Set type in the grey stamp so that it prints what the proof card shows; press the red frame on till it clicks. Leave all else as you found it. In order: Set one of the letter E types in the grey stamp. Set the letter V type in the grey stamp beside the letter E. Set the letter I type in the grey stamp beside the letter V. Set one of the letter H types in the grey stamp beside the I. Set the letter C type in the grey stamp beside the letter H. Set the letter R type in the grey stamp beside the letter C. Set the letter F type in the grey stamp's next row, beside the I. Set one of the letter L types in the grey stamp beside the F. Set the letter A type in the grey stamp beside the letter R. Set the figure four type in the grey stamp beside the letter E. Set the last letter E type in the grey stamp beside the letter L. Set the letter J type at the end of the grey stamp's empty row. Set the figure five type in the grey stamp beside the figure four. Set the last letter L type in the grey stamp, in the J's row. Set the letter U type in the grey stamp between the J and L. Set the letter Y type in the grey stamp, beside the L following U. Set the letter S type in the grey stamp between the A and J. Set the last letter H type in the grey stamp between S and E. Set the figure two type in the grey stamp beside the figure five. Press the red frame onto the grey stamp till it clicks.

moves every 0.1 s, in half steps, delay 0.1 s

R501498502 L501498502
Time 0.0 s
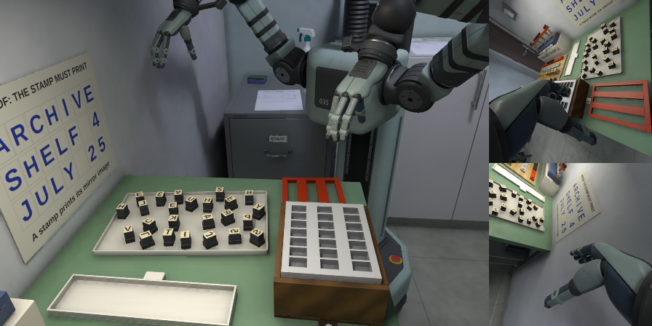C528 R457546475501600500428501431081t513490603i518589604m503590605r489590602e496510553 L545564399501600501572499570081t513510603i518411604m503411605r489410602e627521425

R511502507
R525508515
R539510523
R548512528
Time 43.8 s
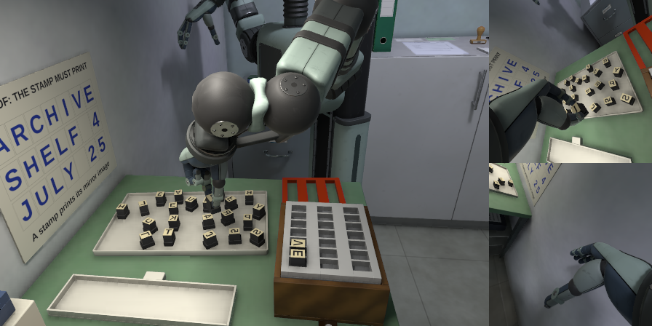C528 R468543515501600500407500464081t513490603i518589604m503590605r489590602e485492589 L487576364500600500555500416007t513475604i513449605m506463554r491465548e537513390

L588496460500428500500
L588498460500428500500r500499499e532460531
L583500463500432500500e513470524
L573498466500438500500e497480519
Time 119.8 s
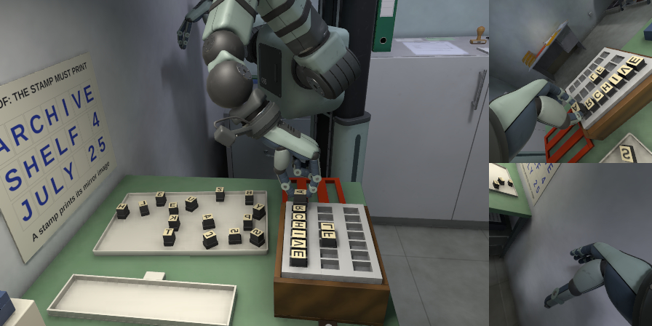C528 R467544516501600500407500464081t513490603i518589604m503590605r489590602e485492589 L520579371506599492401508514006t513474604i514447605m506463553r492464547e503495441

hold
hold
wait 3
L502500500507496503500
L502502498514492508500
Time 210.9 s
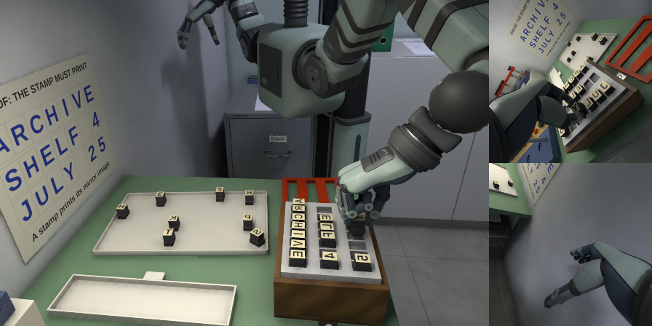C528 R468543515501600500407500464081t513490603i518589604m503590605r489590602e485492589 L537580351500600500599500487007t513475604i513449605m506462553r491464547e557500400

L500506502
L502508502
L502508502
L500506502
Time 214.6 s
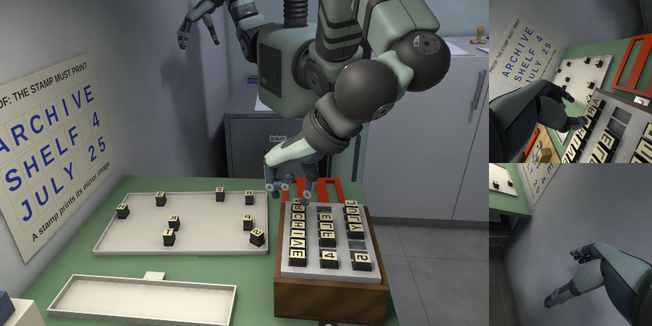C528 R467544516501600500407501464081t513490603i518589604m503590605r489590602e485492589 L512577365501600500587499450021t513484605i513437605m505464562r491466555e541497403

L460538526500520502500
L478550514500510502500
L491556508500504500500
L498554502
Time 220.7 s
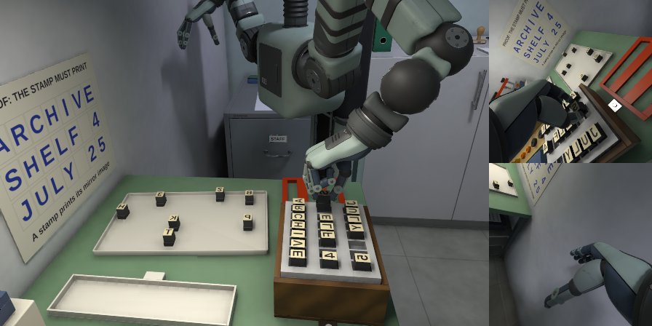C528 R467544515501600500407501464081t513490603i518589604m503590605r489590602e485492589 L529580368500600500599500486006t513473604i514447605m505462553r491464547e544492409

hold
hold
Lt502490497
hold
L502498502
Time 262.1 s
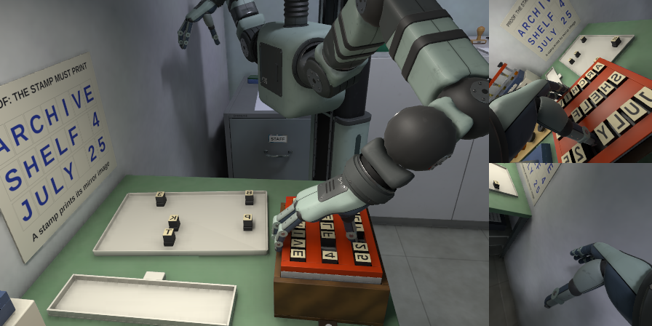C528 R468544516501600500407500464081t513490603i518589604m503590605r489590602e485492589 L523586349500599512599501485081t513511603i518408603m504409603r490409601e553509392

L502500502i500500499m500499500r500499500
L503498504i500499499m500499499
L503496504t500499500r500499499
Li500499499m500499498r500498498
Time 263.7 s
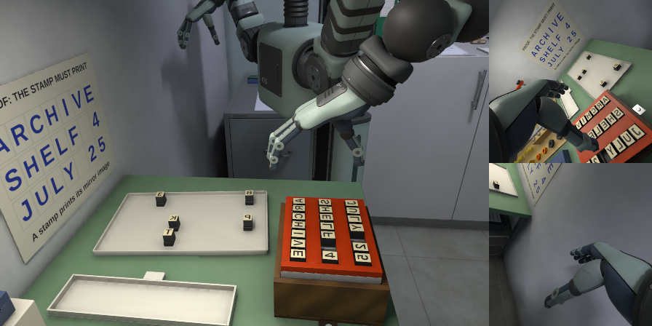C528 R468543516501600500407500464081t513490603i518589604m503590605r489590602e485492589 L523558361500600505599501485081t513518599i518404601m503404601r490404598e551490411

L501492540494500501500
L502498522
L502500510
hold
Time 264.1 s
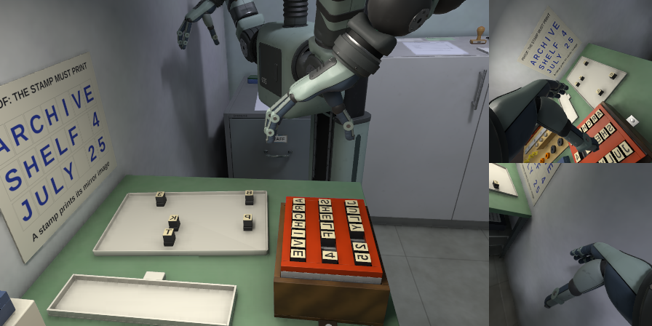C528 R467544516501600500407501464081t513490603i518589604m503590605r489590602e485492589 L523556371500600500599500485081t513518599i518404601m503404601r490404598e546484422

hold
hold
hold
hold
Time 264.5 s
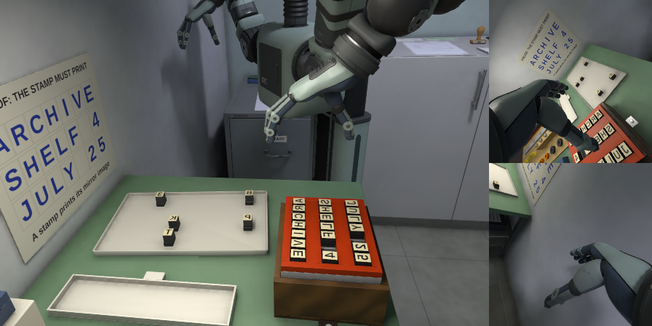C528 R467544516501600500407501464081t513490603i518589604m503590605r489590602e485492589 L523556371500600500599500485081t513518599i518404601m503404601r490404598e546484422

hold
hold
hold
hold
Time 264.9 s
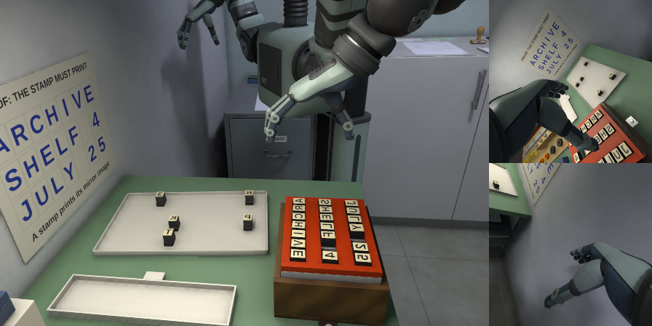C528 R467544516501600500407501464081t513490603i518589604m503590605r489590602e485492589 L523556371500600500599500485081t513518599i518404601m503404601r490404598e546484422

done
